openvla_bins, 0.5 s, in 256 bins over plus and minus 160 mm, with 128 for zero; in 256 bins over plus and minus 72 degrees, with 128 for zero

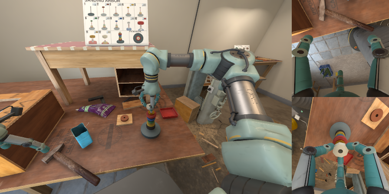R 24 47 526, 0 83 55, -12 -55 83, 35, tips 0 -26 145, 23 12 146, -21 13 145. L -401 188 286, 0 84 55, 91 -23 35, 142, tips 0 82 147, 71 -41 147, -71 -41 147. Base. Head -25 33. Camera 1300, 0 -84 -55

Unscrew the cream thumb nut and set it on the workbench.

68 169 100 128 132 131 36 128 128 128 128 128 128 128 128 128 128 128 128 128 128 128 255 128 128 128 128 128 128 128 128 128 128 128 128 128 128
